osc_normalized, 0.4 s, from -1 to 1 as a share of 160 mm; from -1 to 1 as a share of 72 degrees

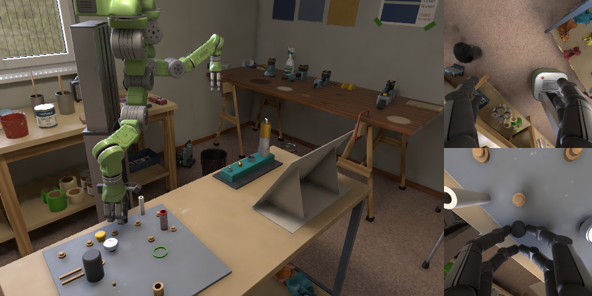R 58 -532 33, 0 0 -100, -5 -100 0, 20, tips 18 -17 146, 18 19 146, -18 7 142, -18 -6 142. L 415 456 233, 0 0 -100, 0 -100 0, 126, tips 18 74 147, 18 -74 147, -18 -74 147, -18 74 147. Base. Camera 360 -1446 751, 5 90 -44, 100 -4 2

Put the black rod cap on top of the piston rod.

[0.301, -0.129, 0.353, -0.003, 0.001, 0.082, 0.92, 0.000, 0.000, 0.000, 0.000, 0.000, 0.000, 0.000, 0.000, 0.000, 0.000, 0.000, 0.000, 0.000, 0.000, 0.000, 0.000, 0.000, 0.000, -1.00, 0.000, 0.000, 0.000, 0.000, 0.000, 0.000, 0.000, 0.000, 0.000, 0.000, 0.000, 0.000, 0.000, 0.000, 0.000]
